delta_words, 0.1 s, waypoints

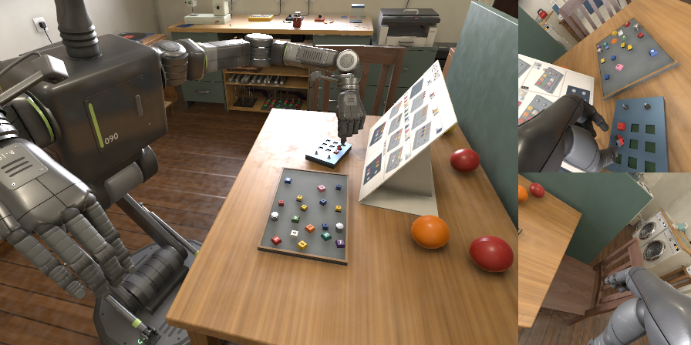R -208 271 228, 0 100 0, 87 0 -50, 96, tips 15 -12 123, 21 106 124, 4 106 125, -13 107 122, -28 104 102. L 244 494 838, -1 100 0, 2 0 100, 13, tips 15 -27 124, 15 -67 125, 7 -43 74, -10 -40 66, -21 -39 60. Camera 560, -2 60 80, 100 4 0

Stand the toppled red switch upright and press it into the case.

R right 0 cw 1 L up 1 near 1 open 1t500500500i500500500m500500500r500500499l500500499
